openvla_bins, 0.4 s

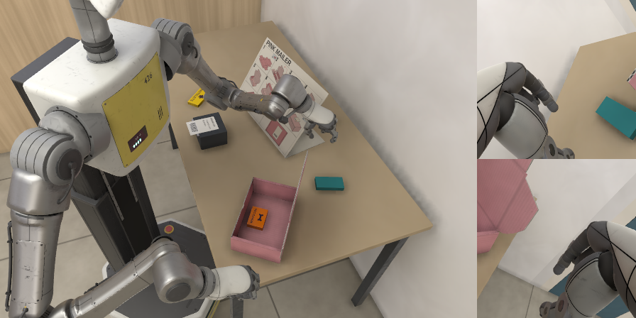R 10 324 910, 20 61 77, 96 -29 -3, 25, tips 14 22 134, 16 80 135, 6 46 80, -11 44 71. L 284 -72 1256, 18 53 83, -93 -18 32, 35, tips 13 -16 134, 16 -87 135, 7 -47 80, -11 -43 71. Base. Camera 1884, 0 -66 -75

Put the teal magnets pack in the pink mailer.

128 128 128 128 128 128 61 128 128 128 128 128 128 128 128 128 128 128 128 128 128 128 128 128 128 72 128 126 128 128 133 128 128 128 128 128 128 128 128 128 128
